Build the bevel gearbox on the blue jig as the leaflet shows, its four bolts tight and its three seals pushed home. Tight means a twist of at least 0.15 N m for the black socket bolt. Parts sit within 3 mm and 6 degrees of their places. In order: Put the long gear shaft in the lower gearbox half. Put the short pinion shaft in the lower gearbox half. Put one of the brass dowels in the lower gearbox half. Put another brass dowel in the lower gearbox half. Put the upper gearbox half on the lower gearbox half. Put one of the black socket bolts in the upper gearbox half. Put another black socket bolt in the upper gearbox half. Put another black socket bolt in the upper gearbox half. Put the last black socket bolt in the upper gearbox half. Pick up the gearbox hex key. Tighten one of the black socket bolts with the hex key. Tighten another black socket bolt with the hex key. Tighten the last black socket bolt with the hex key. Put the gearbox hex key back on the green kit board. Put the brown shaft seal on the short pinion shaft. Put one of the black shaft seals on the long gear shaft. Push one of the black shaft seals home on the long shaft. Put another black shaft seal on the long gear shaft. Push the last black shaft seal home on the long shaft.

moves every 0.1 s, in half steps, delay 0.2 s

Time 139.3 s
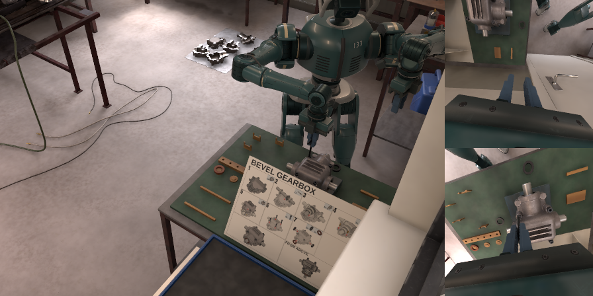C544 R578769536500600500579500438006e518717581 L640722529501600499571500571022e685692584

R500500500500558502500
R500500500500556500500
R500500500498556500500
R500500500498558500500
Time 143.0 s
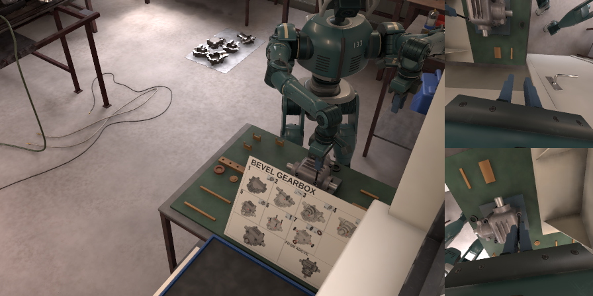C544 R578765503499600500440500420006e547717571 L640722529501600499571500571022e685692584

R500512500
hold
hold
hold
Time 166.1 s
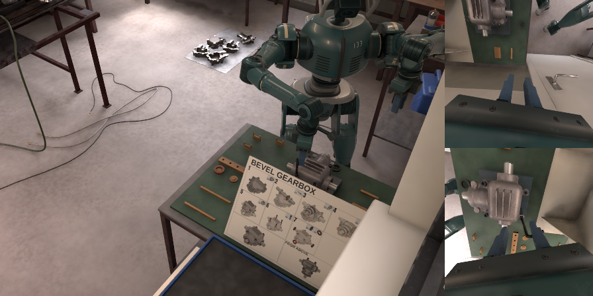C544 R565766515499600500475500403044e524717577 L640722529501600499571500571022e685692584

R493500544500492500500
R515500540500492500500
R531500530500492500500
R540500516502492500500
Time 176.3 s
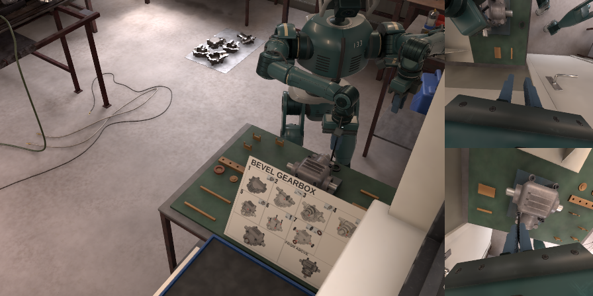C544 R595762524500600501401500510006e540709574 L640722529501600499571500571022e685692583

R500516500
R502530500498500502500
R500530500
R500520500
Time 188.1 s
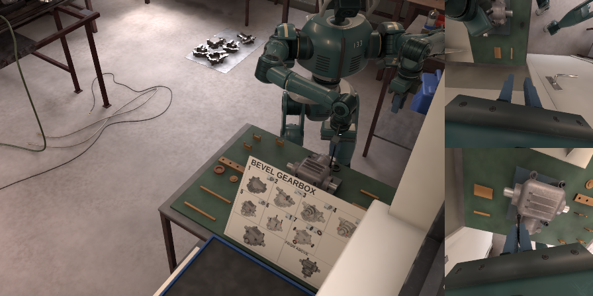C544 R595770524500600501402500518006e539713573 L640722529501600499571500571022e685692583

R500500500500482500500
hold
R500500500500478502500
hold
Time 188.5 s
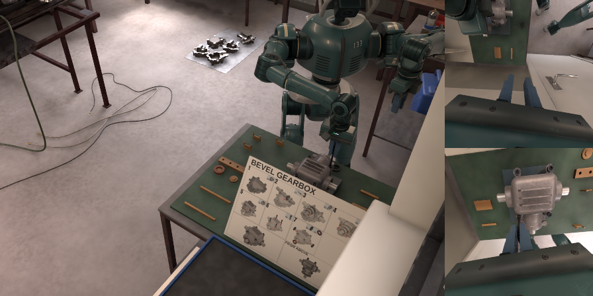C544 R595770524500600500408500539006e538713574 L640722529501600499571500571022e685692583

hold
R500500500500510500500
R500500500500520500500
R500500500500522500500
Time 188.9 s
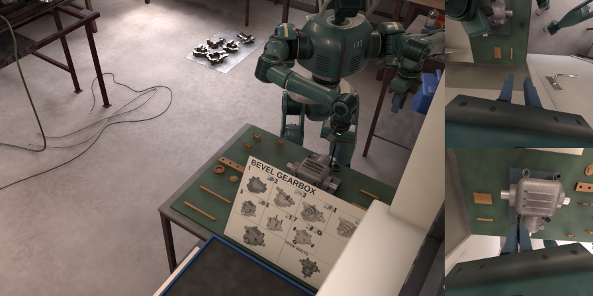C544 R595770524500600500405500530006e539713573 L640722529501600499571500571022e685692583

R500500500500520500500
R500500500500518500500
R500500500500516500500
R500500500500498500500
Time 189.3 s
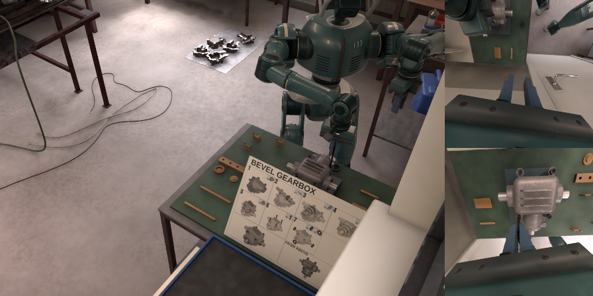C544 R595770524500600500410500543006e539712573 L640722529501600499571500571022e685692583

hold
hold
hold
hold
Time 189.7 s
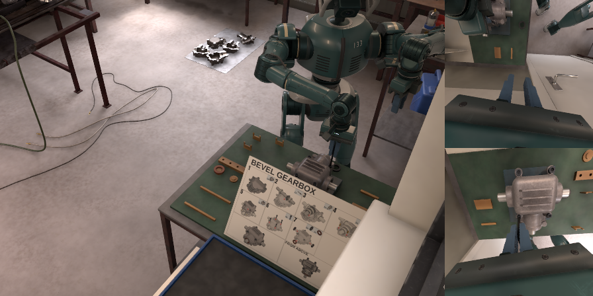C544 R595770524500600500410500544006e538713574 L640722529501600499571500571022e685692583

R500500500500490500500
R500498500500484500500
R500488500500488500500
R500474500500492500500
R500454502498484500500
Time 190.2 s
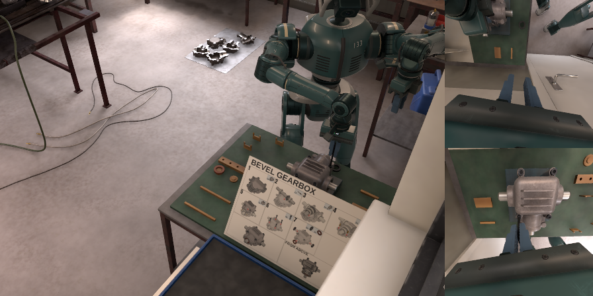C544 R595770524500600500408500539006e538713573 L640722529501600499571500571022e685692583

R499442506494470497500
R495450515491452496500
R491470525489440496500
R488484530488436498500
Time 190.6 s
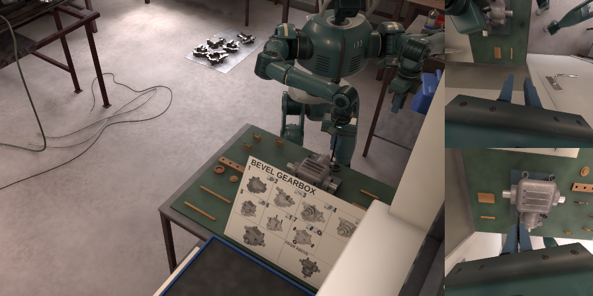C544 R595761524501600498404502526006e537709575 L640722529501600499571500571022e685692583

R486490532486436497500
R487492534486434499500
R487496534485434501500 L496502501502500500500
R487498534484436501500 L475516511513502509500
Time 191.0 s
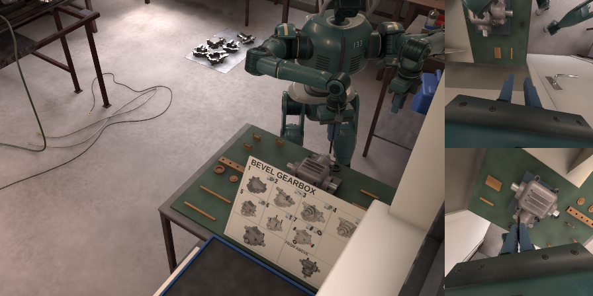C544 R593756530506599490402504481006e528708578 L640722529501600499571500571022e685692583

R487500534483436503500e452504525 L451532523523506517500
R485498534483436505500e456502526 L437540528529506520500
R487498534482436507500 L435538530529506520500
R487498536480438506500 L437538528528506522500
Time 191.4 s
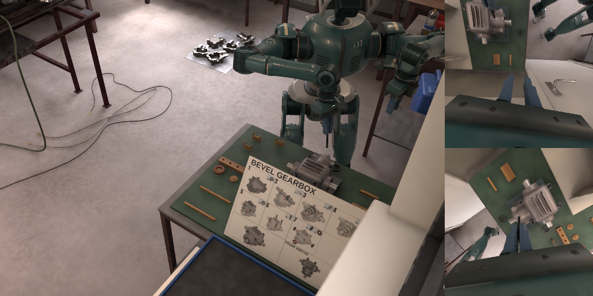C544 R590756538512598482422498438006e518710583 L635726531495600508572498569022e684695581

R487498536480438508500 L437538528530506522500
R487498534480438510500 L437538528530506522500
R487498534477438512500 L437538530528506524500
R487498536477438512500 L437538528528504524500
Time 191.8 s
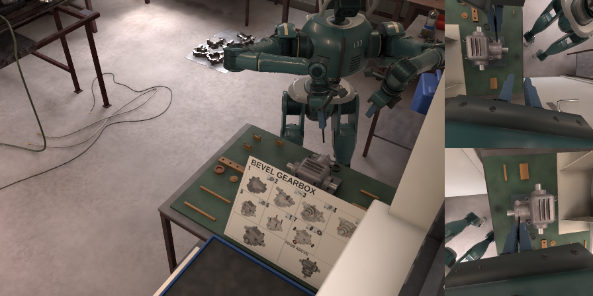C544 R587755545517595474458483411006e509711589 L621734537481594529576495565022e679703576

R487498536477440514500 L437538528528504524500
R487498534477440514500e467506534 L437538528528504524500
R487498534475440515500 L437540530528504524500
R487498534474440517500 L437538528526504523500
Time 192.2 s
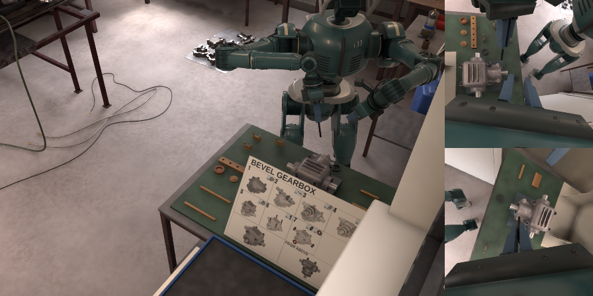C544 R584755553522592467502465406006e502714594 L608742543467581548579496561022e674713572

R488498532474446517500 L437538528526504523500
R492500521484466511500 L437540528528504526500
L442536527526502523500
L462522517515502515500
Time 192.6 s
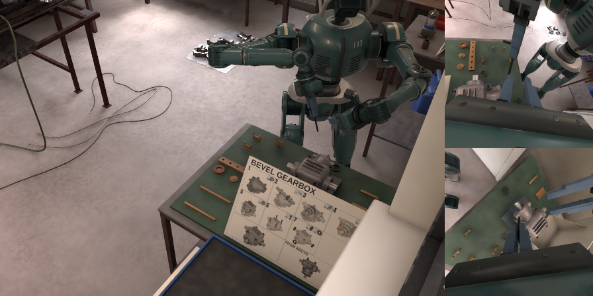C544 R581754560527587460544451424006e495716602 L594750549456564564581498558022e668725570

L487508506
R500500500500500500500
hold
R500500500 L500502500
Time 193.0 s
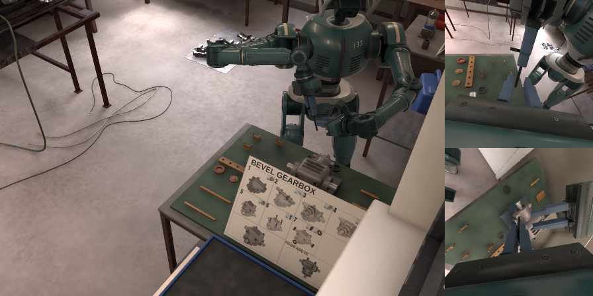C544 R581754561528587459549450428006e494717603 L586755553451550572583500556022e663733570

L491510513
Re500500500 L482518527498500500500e513502498
L479520533498502502500
L480518531498502502500
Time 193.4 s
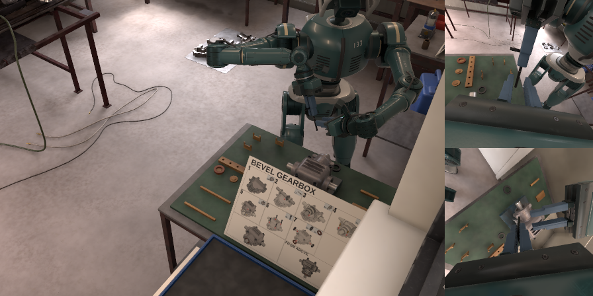C544 R581754561528587459549450428006e494717603 L586756554451550571583500556022e663734570

L486514520
L495506507498500500500
hold
L500500500500500500478
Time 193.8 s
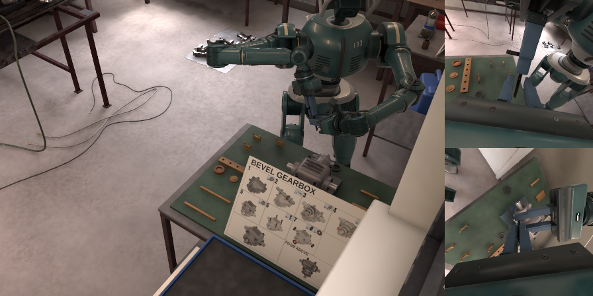C544 R581754561528587459549450428006e494717603 L582760560452551571583502556022e665735570

L500500500
hold
hold
hold
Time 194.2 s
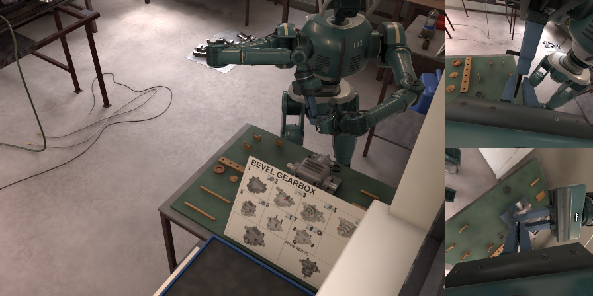C544 R581754561528587459549450428006e494717603 L582760560452551571583502556011e665735570

hold
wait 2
R500500500500500500516
hold
hold
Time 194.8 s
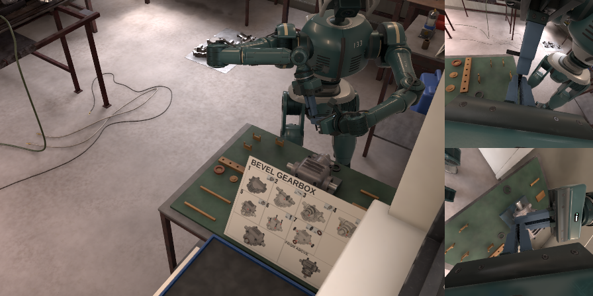C544 R581754561528587459549450428006e494717603 L582760560452551571583502556006e665735570

hold
hold
hold
R494484509
R488464518 L505500495501498496500
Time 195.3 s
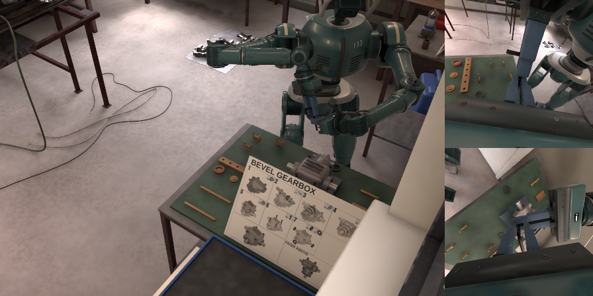C544 R581754561528587459549450428022e494717603 L582760560452551571583502556006e665735570

R482446527 L528506471500490480500
R474442528500500500534 L552514445499480461500
R451478511506504491500 L564518431499470451500
R426524492512510482500 L567520430501464445500
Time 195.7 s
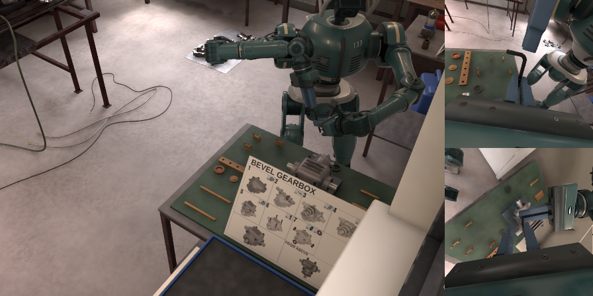C544 R578746565528587459549450428022e493715606 L585761556453556569580494560006e666734570

R412550483516514479500 L564518431499458445500
R412550483516512479500 L562518433497458444500
R414548483516512481500 L564518431494456448500
R412550481516512481500 L564518431494454450500
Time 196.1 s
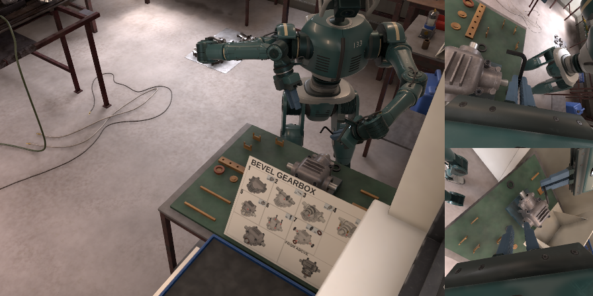C544 R563750563536586464537451421026e484723620 L599765541461573557553467578006e666727570

R412550481518512481500 L564520431491450453500
R412550481518512481500 L564526433490448455500
R414548483518514481500 L559536436488448459500
R412548483518514481500 L555546439487446461500
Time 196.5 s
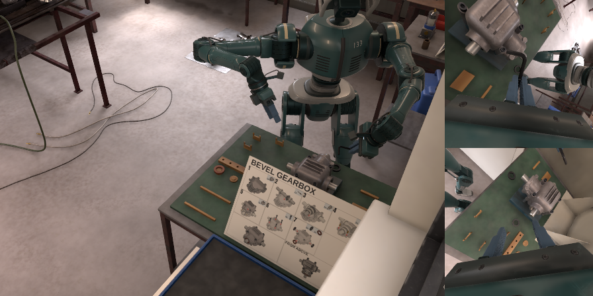C544 R544761559545584471523457413056e479731635 L613769527473587541509460591006e664723571

R412550481520512481500 L549560446485444462500
R414550481520510483500 L539572457482444466500
R414550481520512483500 L529584469479442469500e535500499
R414550483522512484500 L520590480477440473500e529498496
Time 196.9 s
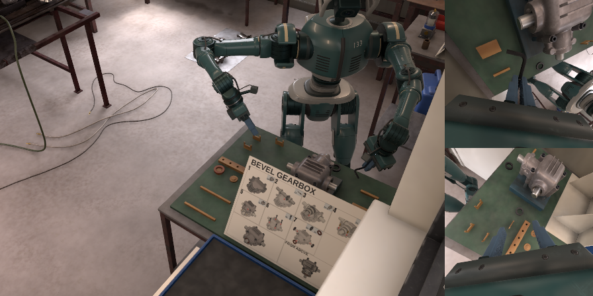C544 R525771555555581478510468406056e479733641 L625779515486596524462473588006e663725571

R416554481522512484500 L510594490476442477500
R420560482521510486500e505504452 L505592495477446481500
R428570484521510486500e509504443 L502582498486466489500
R442580486521510486500e513510435 L500570500
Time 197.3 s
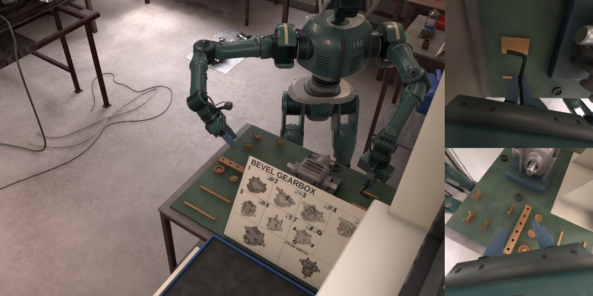C544 R507782552563577485499482402056e479734635 L628799511499600504425496567006e668725570

R461592490521510488500e519520436 L498550500
R479592494516508491500 L500534500500500500500
R492560498509504496500 L500522500
R498524500 L500520502
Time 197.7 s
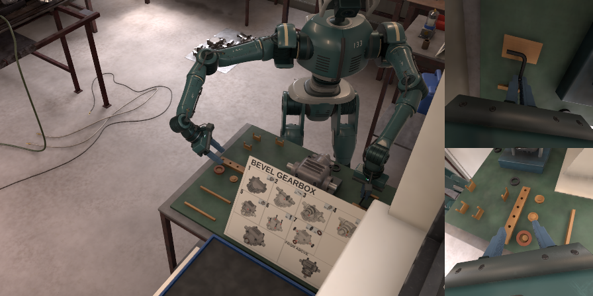C544 R497800549569572492491498400056e482737622 L628812511502600500419501559006e667731570

hold
hold
L500502500
hold
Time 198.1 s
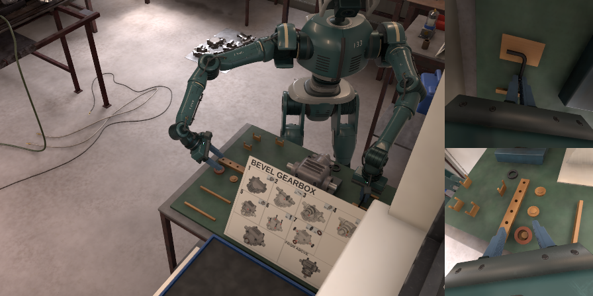C544 R496805549570571493490500400056e484740618 L628815511502600500419502558006e666734570

L500500500500500500514
hold
hold
L500500500
hold
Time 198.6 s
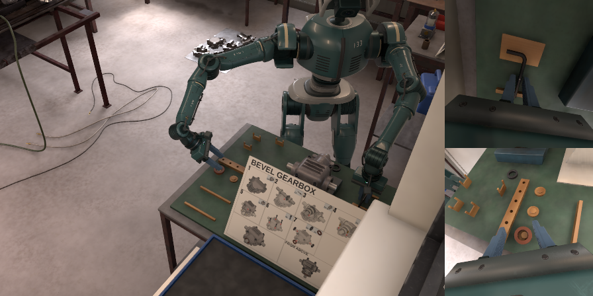C544 R496805549570571493490500400056e484740618 L628815511502600500419502558020e666734570

hold
R496520497
R493536496
R494540497
R498530498
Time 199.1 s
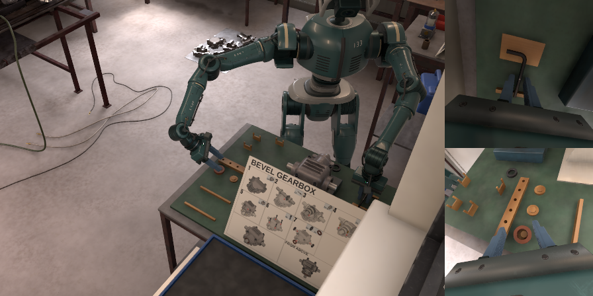C544 R496806549570571493490500400056e484740617 L628815511502600500419502558020e666734570

R500516498
hold
hold
R500500502500500500460
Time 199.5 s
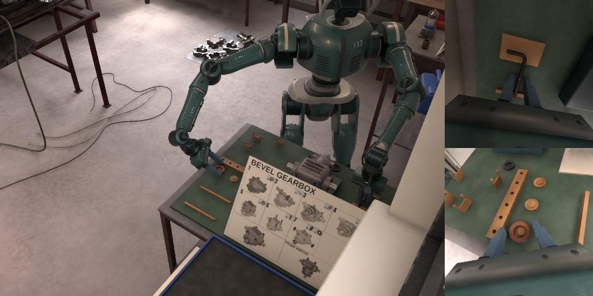C544 R495813548570571493490500400056e486743614 L628815511502600500419502558020e666734570

R500500502500500500460
R500500500500500500460
hold
hold
R500500500500500500460
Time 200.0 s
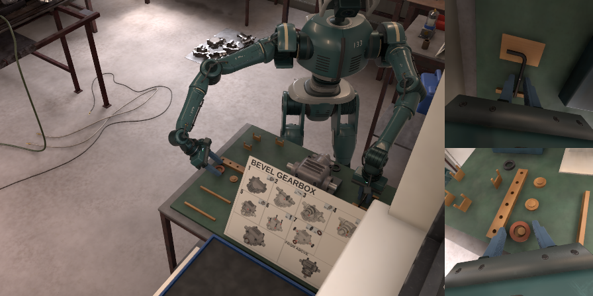C544 R495813549570571493490500400056e486743614 L628815511502600500419502558020e666734570

R500500500500500500490
R500500500500500500490
R500500500500500500490
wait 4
R506458501491498506500 L500486500
R516422503483494515500 L500470500
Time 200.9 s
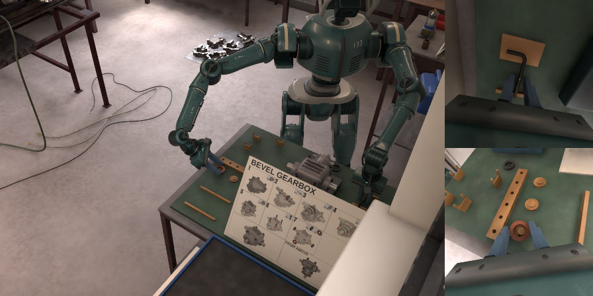C544 R495813548570571493490500400042e486743614 L628815511502600500419502558020e666734570

R541422510475492526500 L502454500
R565446513470490529500 L502448500
R583470514467488532500 L500436500
R593486516469486535500 L498422500
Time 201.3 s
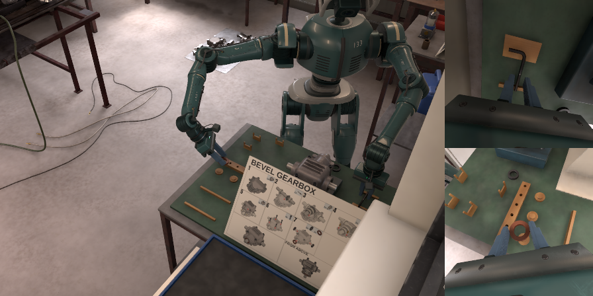C544 R501800550560578486495485401042e481737626 L629808511502600500419502558020e668730570

R599492517470484537500 L498412500
R599496517472482537500 L500412500
R599496517474482540500 L500412500
R598498519476482540500 L500412500
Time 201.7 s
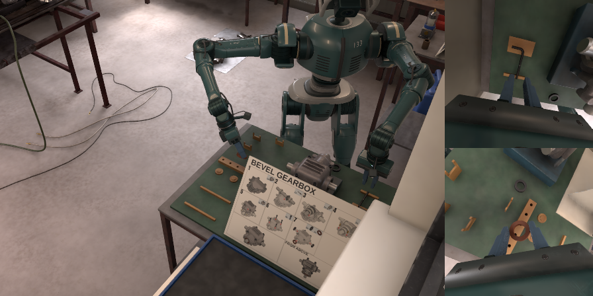C544 R520797553541587472512464407042e479735639 L628791511502600500419502558020e670721571

R599496517478482540500 L500410498
R597496515479482543500e514496419 L500414498e495480503
R595496513481484545500 L500442500e488472508
R593494512481484545500 L502478500
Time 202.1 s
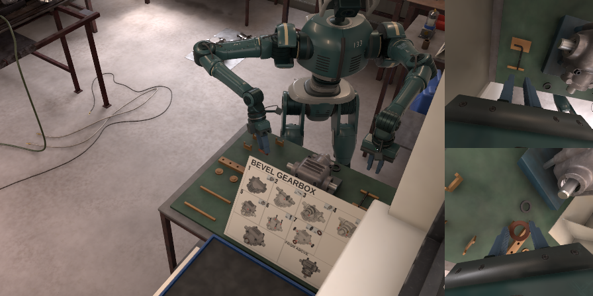C544 R541796557519590461536457417042e479735634 L628773511502600500419502558020e670713573

R595496515485484544500
R595496515487484544500
R596496511489484547500 L500502498
R597496507492484549500e666494349
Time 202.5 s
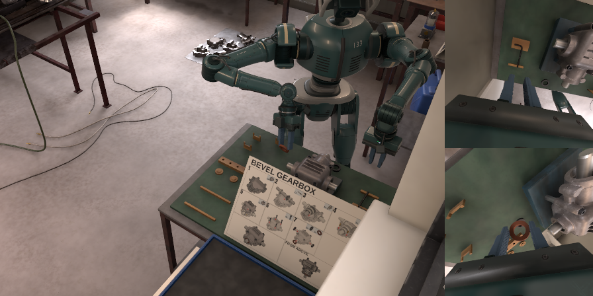C544 R561795560496587451559463428042e489734607 L628767511502600500419502558020e669709574

R597496495494486550500e687470376
R595496482497486548500e691444411
R590498469500488543500e679430448
R580498457501492535500e657432478
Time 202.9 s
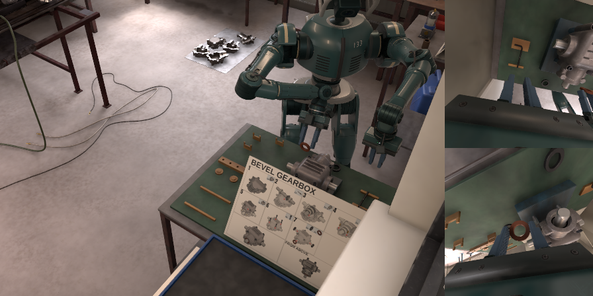C544 R582795560472578445576483437042e522732576 L628768511502600500419502558020e669709574

R566498454500496520500e611458493
R553500459500498508500e564490498
R531502476e527502499
R512502490500498498500e508498502
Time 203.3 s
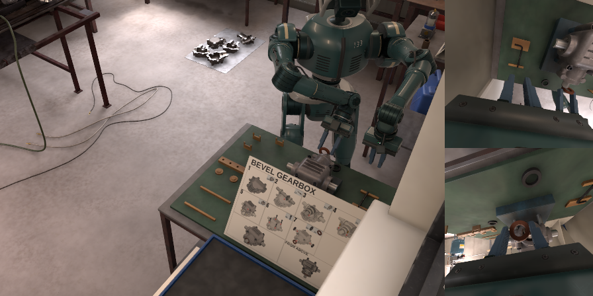C544 R597794552458570443580500441042e554720570 L628767511502600500419501558020e668709574

Re498496502
hold
hold
hold
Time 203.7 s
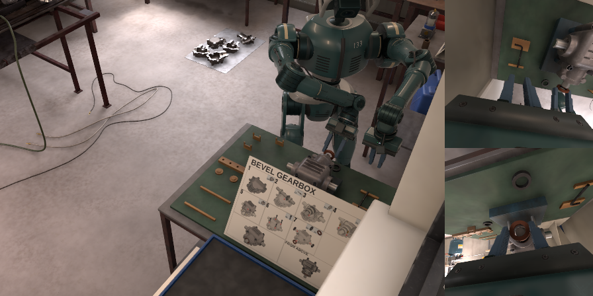C544 R600795549458571443581500441042e558720570 L628768511502600500419502558020e669709574

R496500497
R493498493
R492498490
R492500490
R492500490
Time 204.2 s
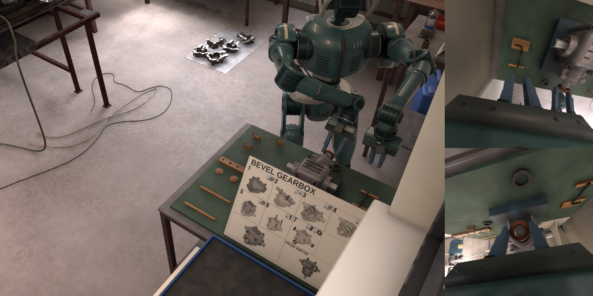C544 R599794548458571443581500441042e557719570 L628768511502600500419502558020e669709574

R490500488
R487500483
R485500481
R487500481
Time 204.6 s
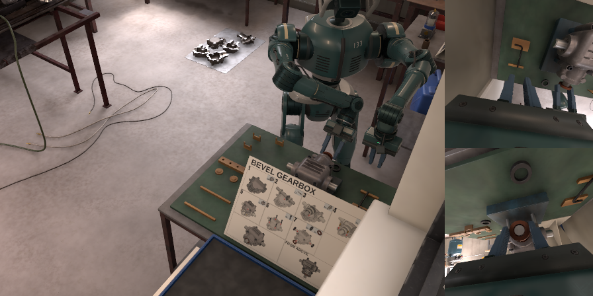C544 R597794546459571443581500441042e555719570 L628768511502600500419502558020e669709574

R491500486
R492500488
R492500490
hold
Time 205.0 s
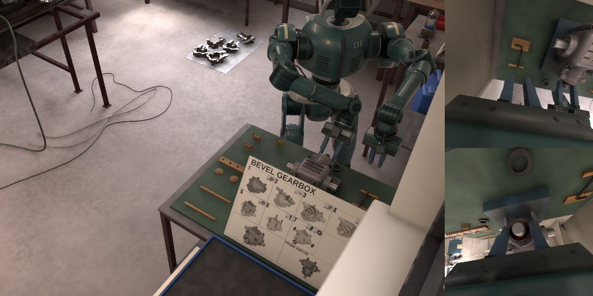C544 R595794543458571443581500441042e552719570 L628768511502600500419502558020e669709574

hold
R500500500500500500500
hold
hold
hold
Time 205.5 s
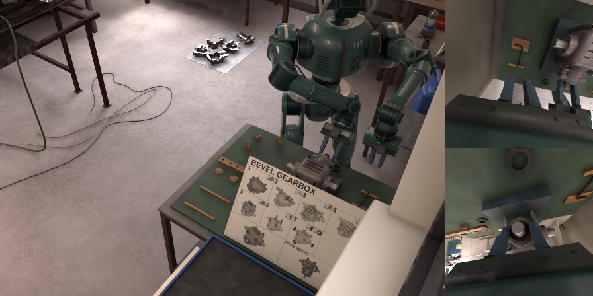C544 R594794542459571443581500442042e551718570 L628768511502600500419502558020e669709574

R498500500500500500510
R498500500500500500506
R500500498
hold
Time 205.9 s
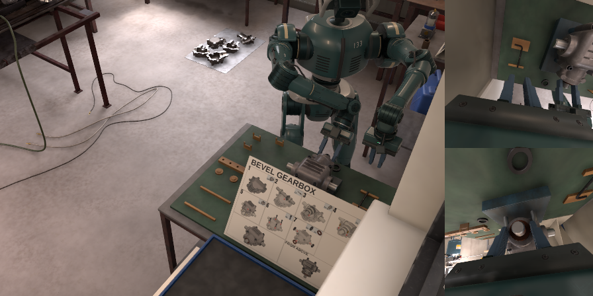C544 R594794542459571443582500442049e551718570 L628768511502600500419502558020e669709574

hold
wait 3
R508502514498502502500
R519498528
R526484536
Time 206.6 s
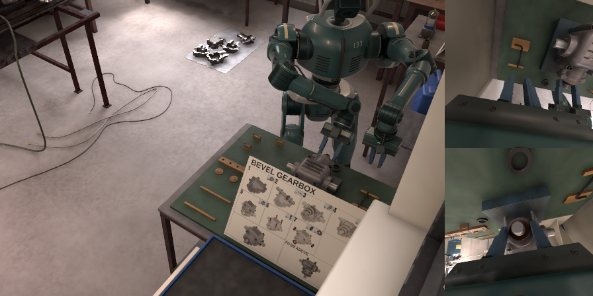C544 R594794542459571443581500442048e551718570 L628768511502600500419502558020e669709574

R524466533502500498500
R510446524514500491500
R495434515524500482500
R476434518531500478500
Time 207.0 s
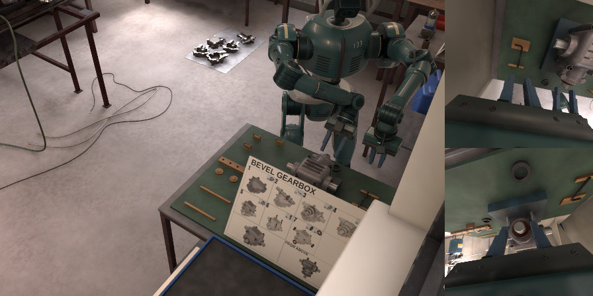C544 R598792547458570442581500441048e556717570 L628768511502600500419502558020e669709574

R464442528533500478500
R452458535531500478500
R445474540531500478500
R440486545533500478500
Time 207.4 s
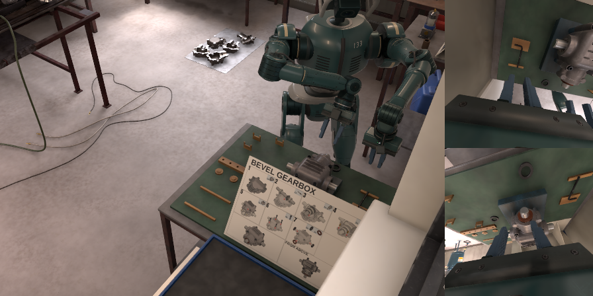C544 R595777553470586459581500441048e539710574 L628768511502600500419501558020e669709574

R440492547533500478500
R440496547531500478500
R438496547531500478500
R438496547533500478500
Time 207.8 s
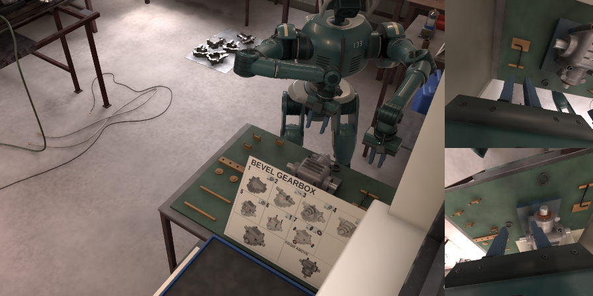C544 R583773562485597479581500442048e517713583 L628768511502600500419501558020e669709574

R440494547533500478500
R440494547533500478500
R440494547532500480500
R440496547532500480500
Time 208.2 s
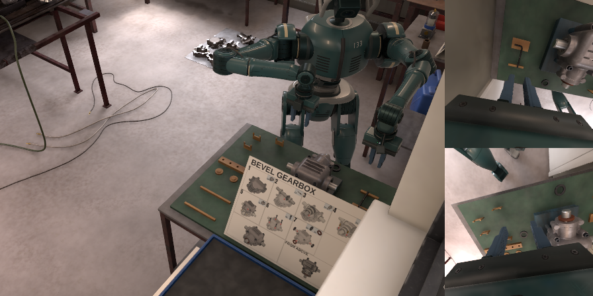C544 R570772572502600502581499442048e498720596 L628768511502600500419501558020e669709574

R444496544529500479500
R464496528519500487500
hold
R500500500502500500500
